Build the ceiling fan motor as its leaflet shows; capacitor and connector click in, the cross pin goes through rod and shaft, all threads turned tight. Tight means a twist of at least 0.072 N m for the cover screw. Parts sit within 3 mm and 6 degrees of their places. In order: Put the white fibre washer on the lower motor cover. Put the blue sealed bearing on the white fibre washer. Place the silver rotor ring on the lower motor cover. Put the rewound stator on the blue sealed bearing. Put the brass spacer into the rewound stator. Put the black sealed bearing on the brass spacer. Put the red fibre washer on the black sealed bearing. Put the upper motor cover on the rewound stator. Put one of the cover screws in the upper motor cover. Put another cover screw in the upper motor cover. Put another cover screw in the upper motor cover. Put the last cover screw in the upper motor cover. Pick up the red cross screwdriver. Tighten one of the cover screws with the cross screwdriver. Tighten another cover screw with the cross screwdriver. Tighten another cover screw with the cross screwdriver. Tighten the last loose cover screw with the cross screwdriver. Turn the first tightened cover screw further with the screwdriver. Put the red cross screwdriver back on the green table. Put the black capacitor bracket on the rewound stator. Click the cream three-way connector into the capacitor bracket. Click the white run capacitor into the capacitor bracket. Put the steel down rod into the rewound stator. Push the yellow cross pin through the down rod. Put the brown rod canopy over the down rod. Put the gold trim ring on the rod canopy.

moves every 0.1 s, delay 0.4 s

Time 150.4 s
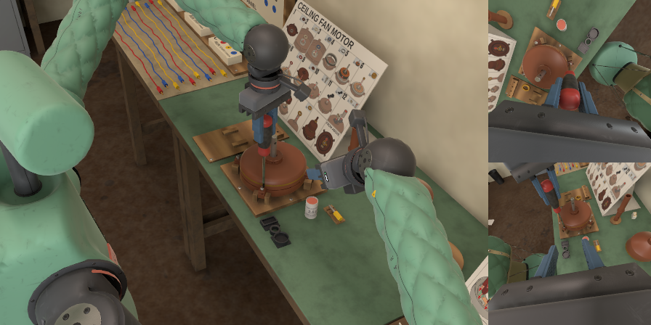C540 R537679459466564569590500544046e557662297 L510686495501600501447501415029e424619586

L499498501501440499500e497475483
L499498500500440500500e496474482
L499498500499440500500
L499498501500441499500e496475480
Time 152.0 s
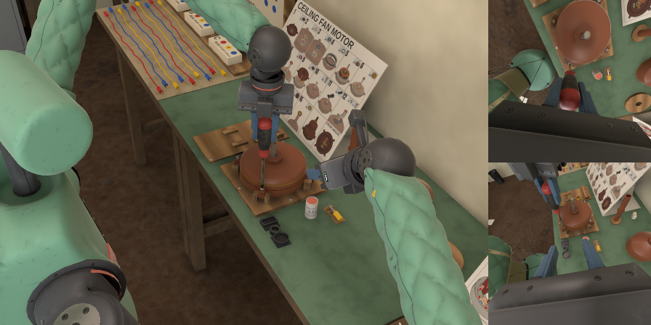C540 R537679459466564569590500544046e557662298 L510687495499600501597502477029e417595571

L499504500500566499500e513533520
L499505500500564499500e512531517
L500505500500562499500e512531516
L500505501499562499500e511530515
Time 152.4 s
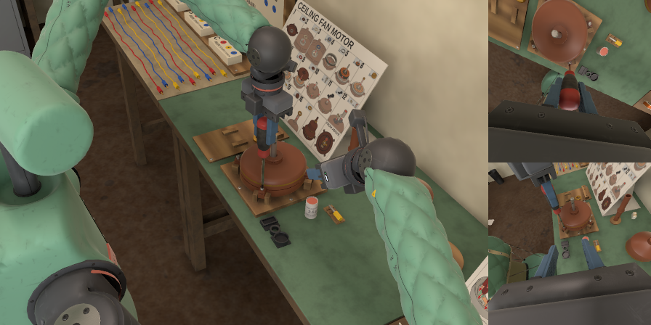C540 R537679460466564569590500544046e557662298 L510687495499600501544502410029e421607579

L500505501499561499500e510530515
L499505501499561498500e509530514
L499505500499562498500e508530513
L499505500499562498500e508529512
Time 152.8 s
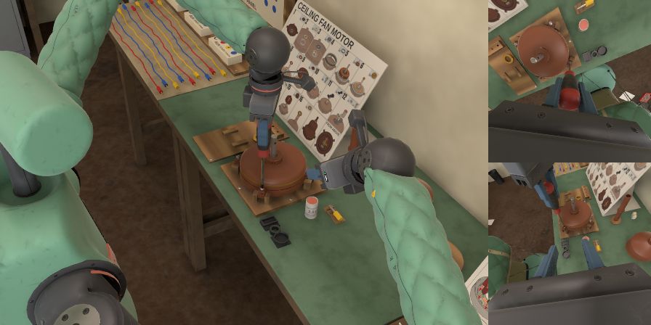C540 R537679459466564569590500544046e557662297 L510687495499600501460501409029e425617585

L500505500499561498500e509528510
L500505501499561498500e507528511
L500505501499562499500e509529510
L500505501498560498500e508529509
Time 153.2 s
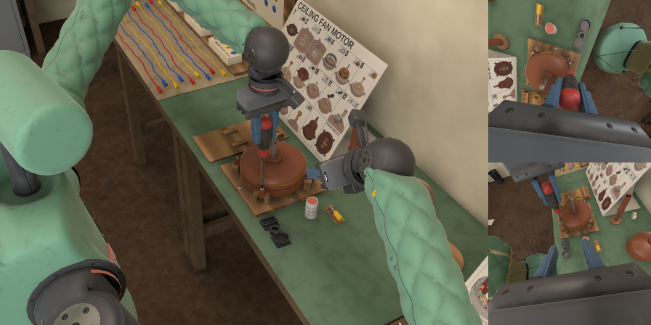C540 R537679459466564569590500544046e557662297 L510687495500600501404500471029e427626589

L499505500498561498500e508528508
L499505500498561498500e507528508
L499505500498562498500e508528507
L500505500498562499500e508528507
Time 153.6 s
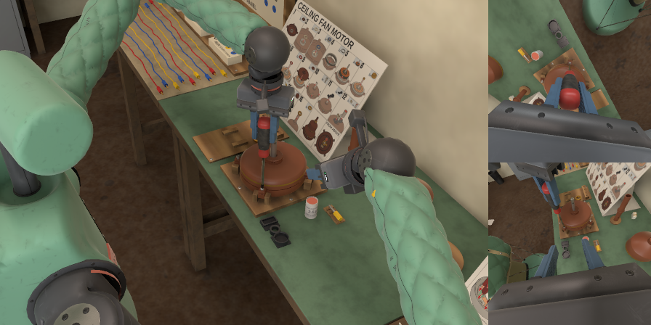C540 R537679459466564569590500544046e557662297 L510687495499600500415499552029e430635592

L500505500498562499500e508526506
L499503500498554499500
L499499500
L499496500498499498500
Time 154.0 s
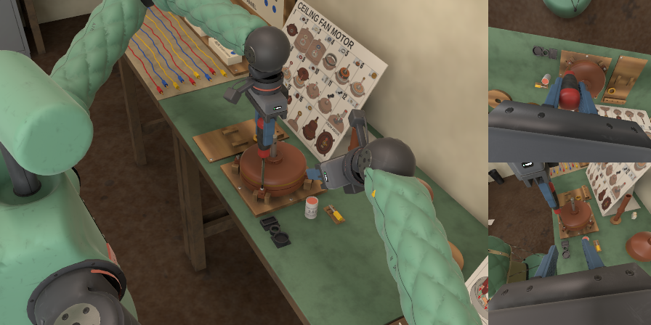C540 R537679459466564569590500544046e557662297 L510687495499600500483500598029e434643594

L499495500499469498500e494493500
L499495500499450498500e491486499
L499497500500440498500e491483498
L498499500500439499500
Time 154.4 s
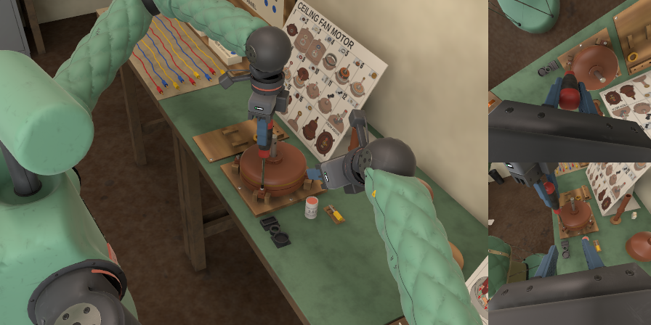C540 R537679460466564569590500544046e557662297 L510687495498600500525501597029e435647594

L498499500500439500500e494483496
L499498500500440500500
L499498500500440500500e496482494
L499499500500440500500e496481493
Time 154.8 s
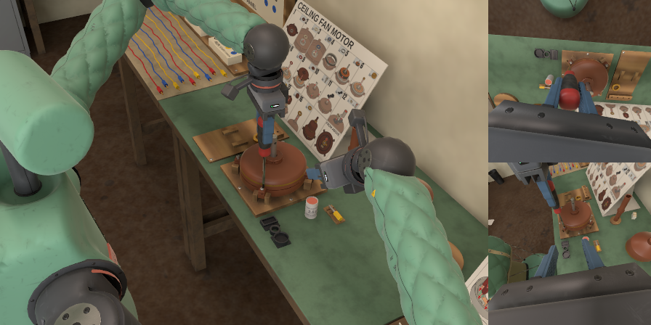C540 R537679459466564569590500544046e557662297 L510687495501600499450501587029e431640594

L499498501500440500500
L499498501500439500500e496480492
L499499500500439499500
L498499500500440499500e496478489
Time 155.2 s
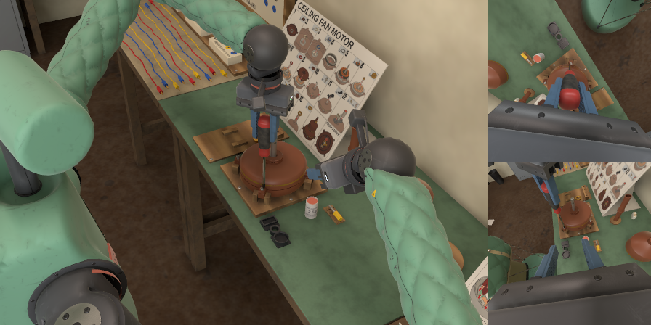C540 R537679459466564569590500544046e557662297 L510687495501600499402501520029e428631591

L498499500500439500500
L499498501500440500500e497478488
L499499501500440500500
L499498501500440500500e496476486
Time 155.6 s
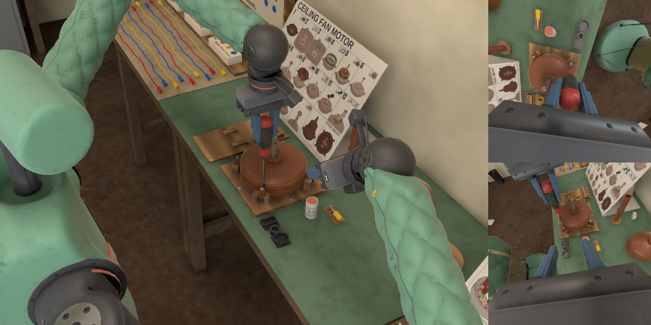C540 R537679459466564569590500544046e557662297 L510687495502600500422502438029e425622588

L499499500500440500500
L499498500500439500500e496475484
L498498501500440499500
L498498501500440499500e495474481
